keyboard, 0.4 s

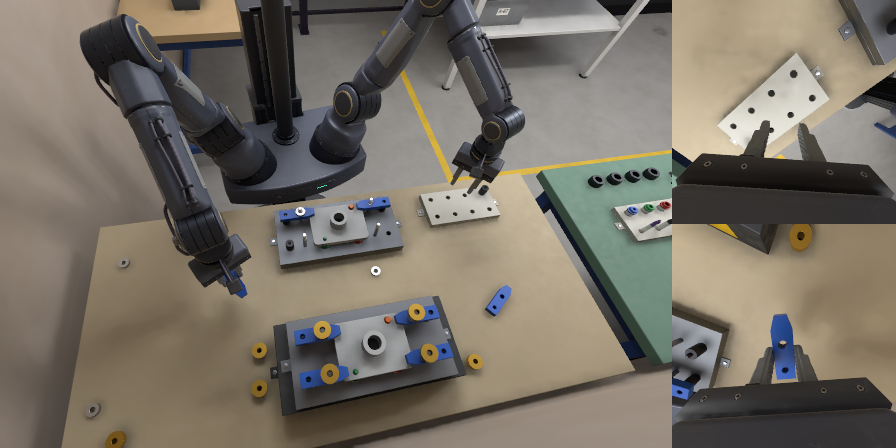R -202 732 272, 0 100 0, -77 0 -63, 28. L 398 726 556, -1 100 0, -83 -1 56, 40. Base. Camera 833, 5 87 50, 100 -6 0

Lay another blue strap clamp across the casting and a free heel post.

R> d39 r10 w30 q16 x28 L> d78 f13 w28
